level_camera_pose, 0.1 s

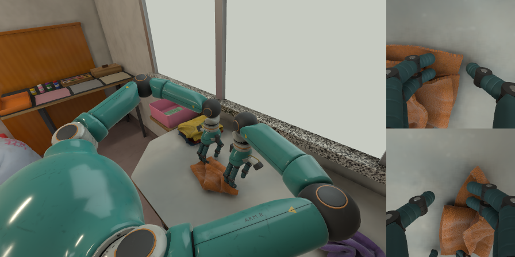R 120 559 482, -5 100 -3, -79 -6 -61, 43, tips 0 -31 145, 12 29 147, -12 29 147. L 32 576 621, -4 100 -4, 80 5 59, 42, tips 0 30 145, 12 -29 146, -12 -29 146. Base. Camera 598, -4 56 83, 100 8 0
R530640370495600497421494439043t500500500i500500500m500500500 L508644405496600496580505559042t500500500i500500500m500500500 B500500500

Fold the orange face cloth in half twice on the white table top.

R530639370495600497418494444043 L509644405496600497583505555041
